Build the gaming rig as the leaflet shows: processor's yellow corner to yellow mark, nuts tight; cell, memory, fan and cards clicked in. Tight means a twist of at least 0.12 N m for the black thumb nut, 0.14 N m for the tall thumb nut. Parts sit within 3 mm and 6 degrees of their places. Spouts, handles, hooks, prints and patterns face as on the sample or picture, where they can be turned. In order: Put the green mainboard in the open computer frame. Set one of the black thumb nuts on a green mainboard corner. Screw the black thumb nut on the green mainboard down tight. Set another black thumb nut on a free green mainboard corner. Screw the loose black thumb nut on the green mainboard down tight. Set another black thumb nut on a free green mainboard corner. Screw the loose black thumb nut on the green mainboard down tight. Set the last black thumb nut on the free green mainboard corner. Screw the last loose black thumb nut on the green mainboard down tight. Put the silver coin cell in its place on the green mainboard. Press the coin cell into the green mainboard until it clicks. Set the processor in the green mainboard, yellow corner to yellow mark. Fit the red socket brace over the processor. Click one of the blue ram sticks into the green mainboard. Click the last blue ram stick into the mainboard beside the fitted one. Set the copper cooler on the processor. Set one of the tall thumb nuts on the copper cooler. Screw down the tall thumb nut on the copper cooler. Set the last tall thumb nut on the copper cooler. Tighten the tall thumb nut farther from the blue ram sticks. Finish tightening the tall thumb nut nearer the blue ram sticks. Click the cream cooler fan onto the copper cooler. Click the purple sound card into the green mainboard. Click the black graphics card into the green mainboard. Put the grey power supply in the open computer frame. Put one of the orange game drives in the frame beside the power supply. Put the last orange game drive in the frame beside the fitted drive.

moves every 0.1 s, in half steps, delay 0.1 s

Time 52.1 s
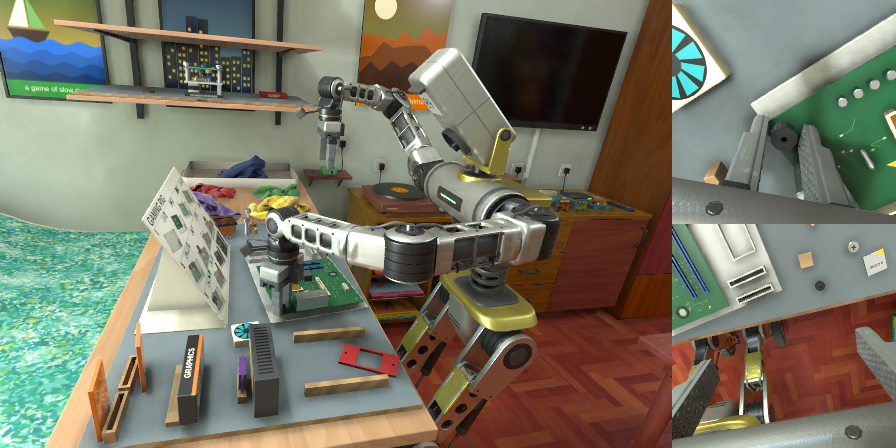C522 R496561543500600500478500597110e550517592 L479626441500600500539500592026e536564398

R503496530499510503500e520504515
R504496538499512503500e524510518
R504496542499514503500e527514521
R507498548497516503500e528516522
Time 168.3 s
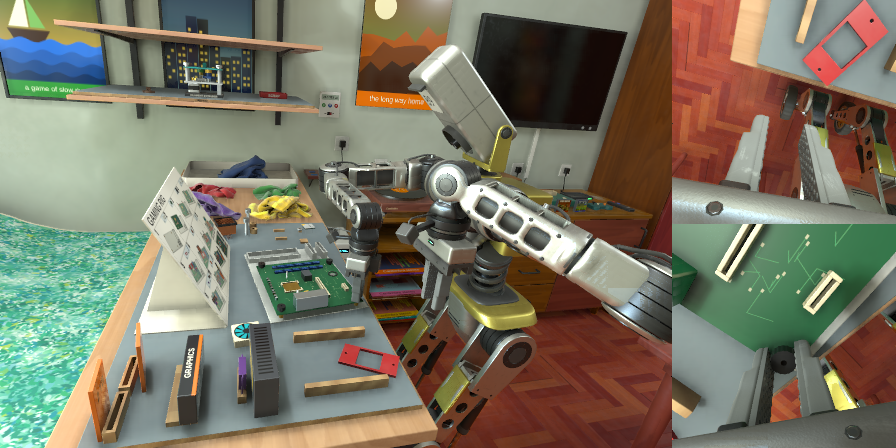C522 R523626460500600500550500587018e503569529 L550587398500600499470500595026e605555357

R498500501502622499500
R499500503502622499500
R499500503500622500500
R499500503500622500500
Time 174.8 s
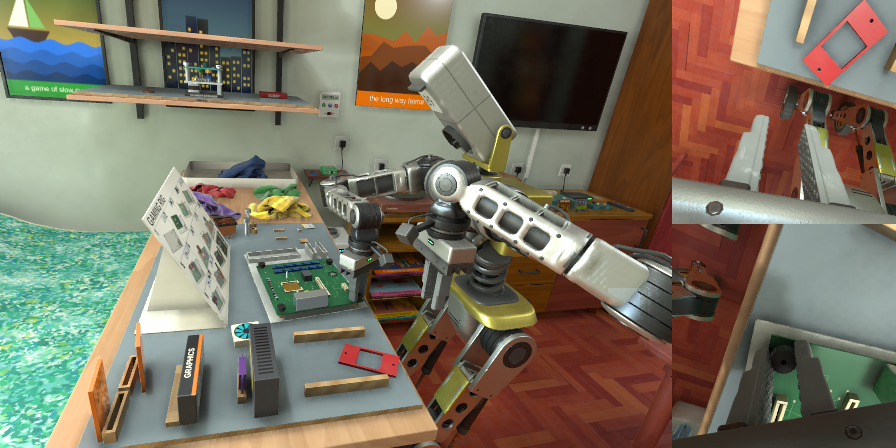C522 R523626460500600500428500430019e505580529 L550587398500600499470500595026e605555357

R500500500500524500510
R500500500500512500507
R500500500500504500500
hold
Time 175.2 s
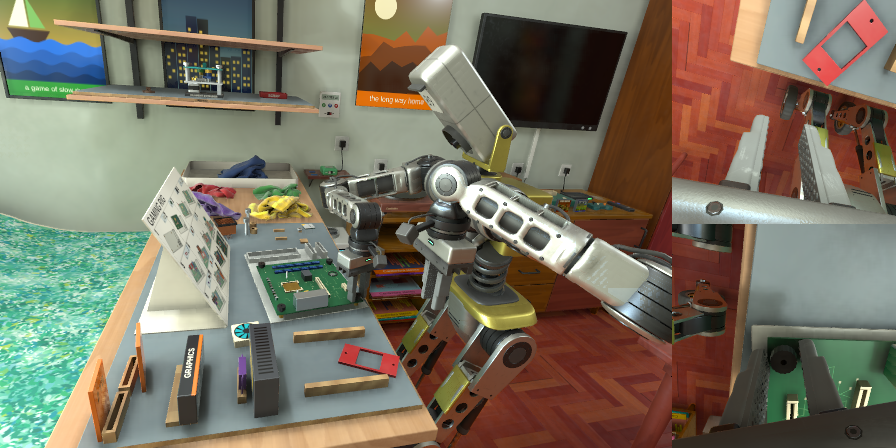C522 R523626460500600500421500439025e505580529 L550587398500600499470500595026e605555357

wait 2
R497474508500502500500
R490450522500504500500
R476454557500508500500
R463474592500512500510
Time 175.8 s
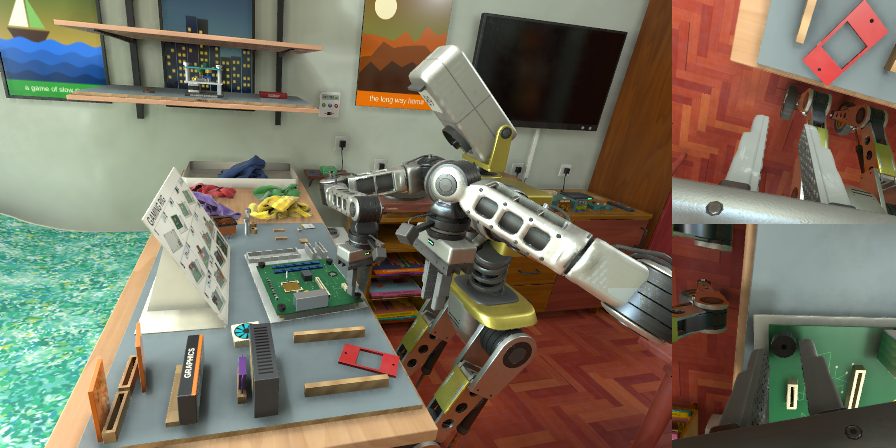C522 R522620463500600500420500440025e504577535 L550587398500600500470500595026e605555357

R453490614500516500500
R452498617500518500500
R452500617502518499500
R452500617502520499500e537484619
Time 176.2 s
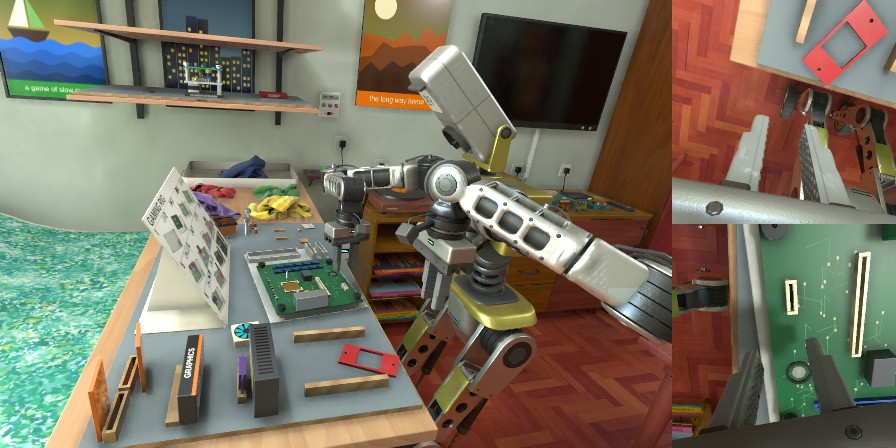C522 R512617487500600499413499450035e507576561 L550587398500600500470500595026e605555357

R452502617502522499500
R451502617500522500500
R452502617500522500500
R452500617502524499500
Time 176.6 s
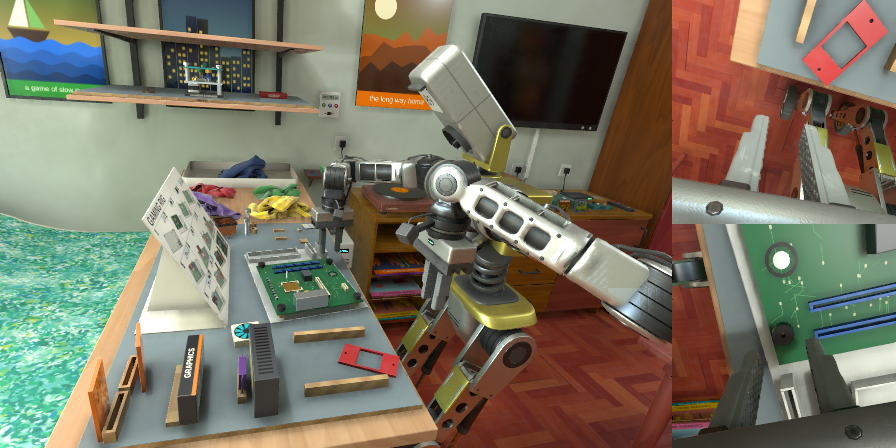C522 R501618513500600499406500465035e519573585 L550587398500600500470500595026e605554357

R452500617502524499500
R451500617501522502500
R451500617501522502500
R452500617500522500500
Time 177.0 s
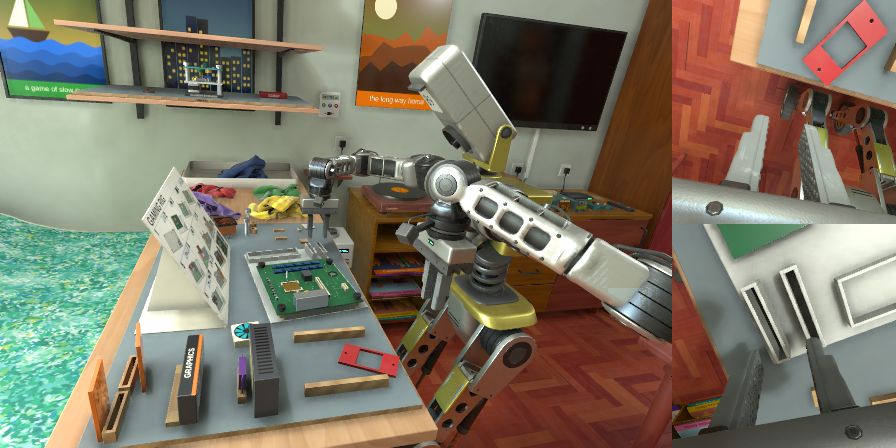C522 R491618538500600500402500481035e532569599 L550587398500600500470500595026e605554357

R452500617502520499500
R452502615502518499500
R455506607501514502500
R461510593501512502500
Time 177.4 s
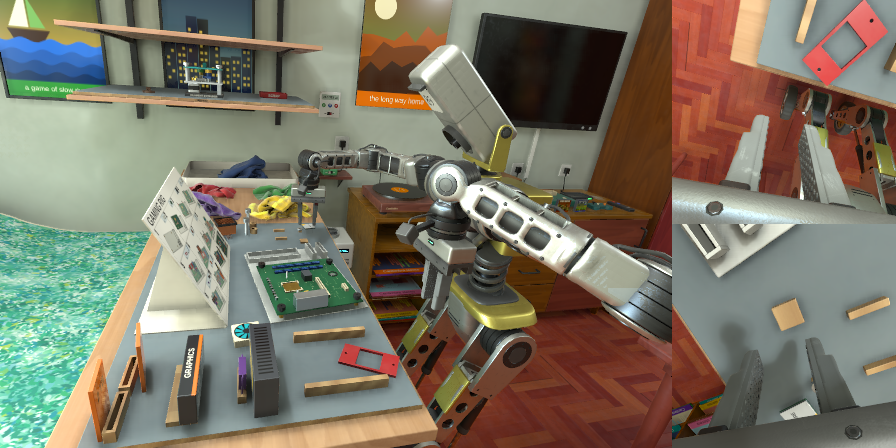C522 R481618563501600500400501496035e540567604 L550587398500600500470500595026e605554357

R475522565501508502500
R484532536500506500500
R494524516
R497508503
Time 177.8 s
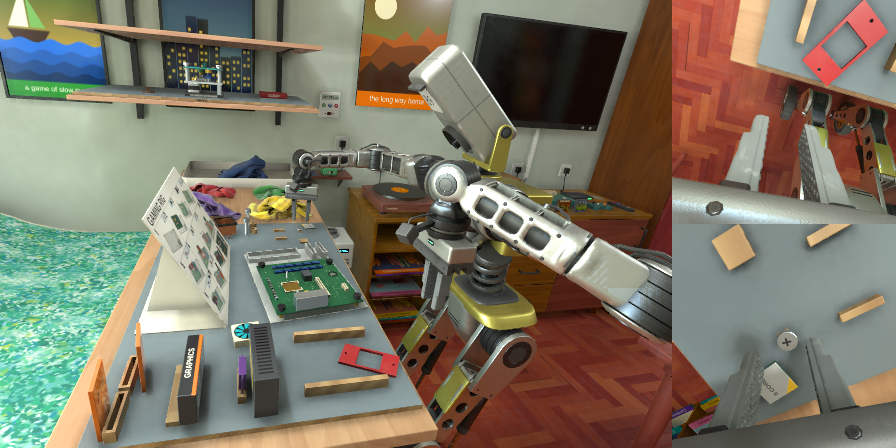C522 R476623575500600499400500501035e541567605 L550587398500600499470500595026e605554357

hold
hold
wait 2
R501500497
hold
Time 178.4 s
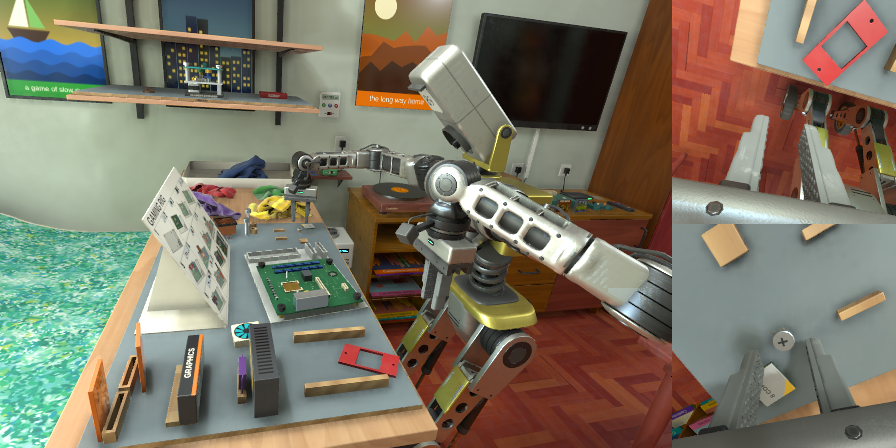C522 R476623575500600500400500501035e541567605 L550587398500600499470500595026e605554357

R499500498
hold
hold
R501516502
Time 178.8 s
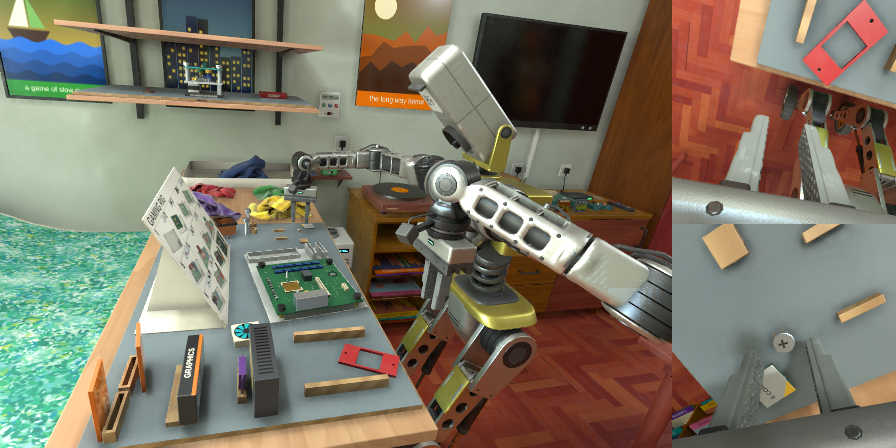C522 R476623575500600500400500501035e541567605 L550587398500600499470500595026e605554357

R501532502
R501536502
R500528500501500502500
R500516500
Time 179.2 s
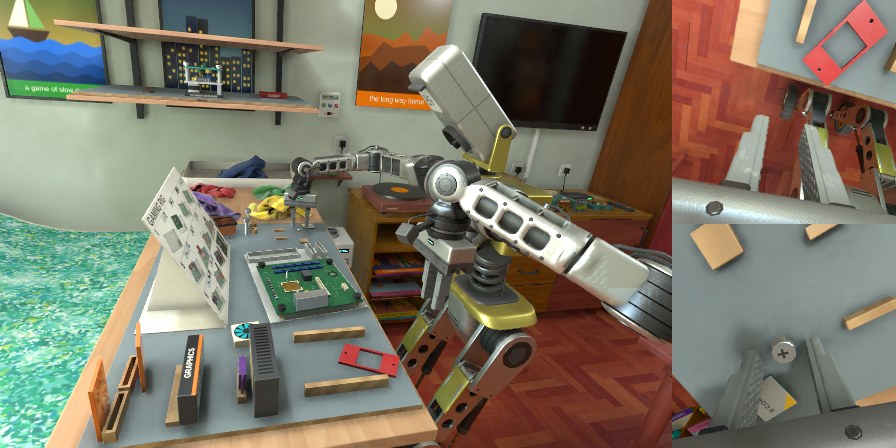C522 R476630575500600500400500501035e541568605 L550587398500600499470500595026e605554357

hold
hold
R500500500500500500465
hold
hold
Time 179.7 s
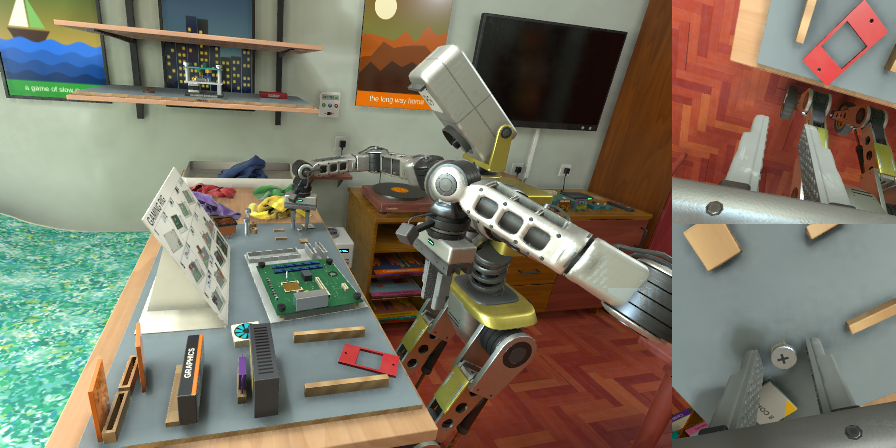C522 R476630575500600500400500501020e541568605 L550587398500600499470500595026e605554357

hold
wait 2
R505476487500492500500
R511454471500480500500
R523456436500464500500e492490497
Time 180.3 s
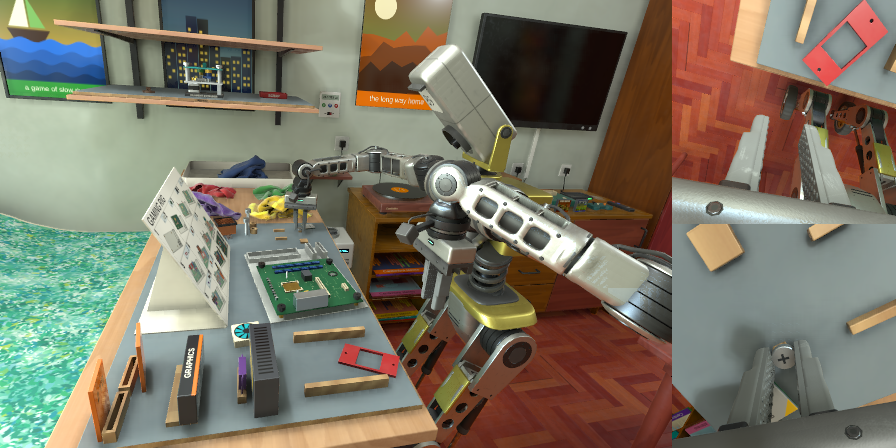C522 R476627573499600500400499497018e541568605 L550587398500600499470501595026e605554357

R534474407501448497500e480496490
R538486392502436499500
R540492391500430500500
R541494393499426498500
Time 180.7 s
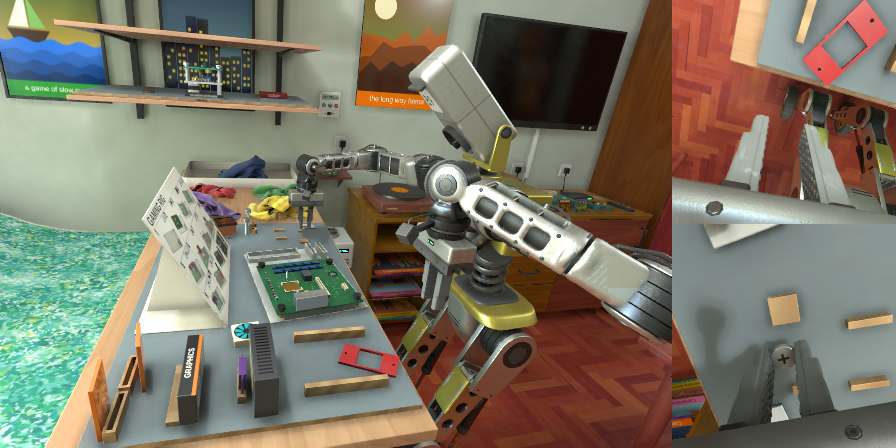C522 R484622553499600501409500458018e536568601 L550587398500600499470501595026e605555357

R540494396499424498500
R537494395499424498500
R538494397499424498500
R540494396500422500500
